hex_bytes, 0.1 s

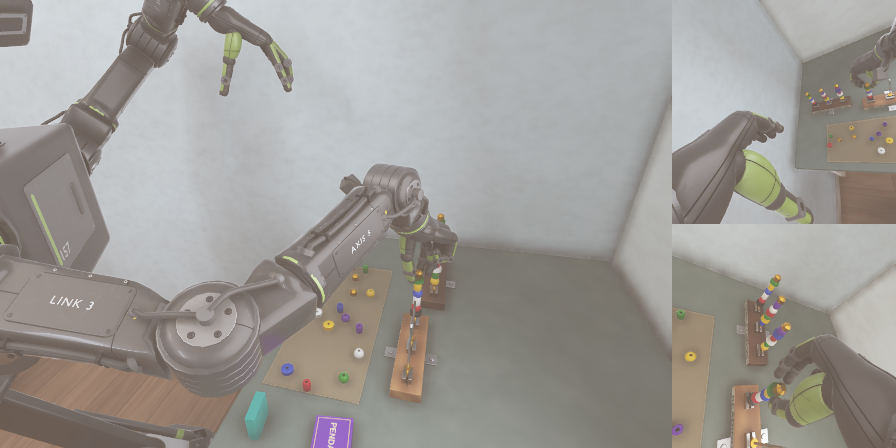R 134 402 572, 0 100 0, 73 0 69, 22, tips 15 28 125, 24 65 125, 6 65 125, -10 40 66, -21 39 59. L -153 105 759, 0 100 0, -97 0 -24, 96, tips 15 12 123, 21 -106 124, 4 -106 125, -13 -107 122, -28 -104 102. Base. Camera 544, -2 47 88, 100 4 0

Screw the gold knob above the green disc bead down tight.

7FC7F27FF800800800DFD800800800800800800800800800800800800800800800800800800800800800000800800800800800800800800800800800800800800800800800800
